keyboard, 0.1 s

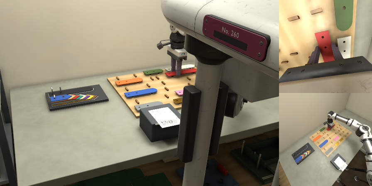R 182 585 1384, 0 100 0, -39 1 92, 39. Base. Camera 620, 0 45 89, 100 -1 0

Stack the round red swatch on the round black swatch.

> a4 r12 s2 x10
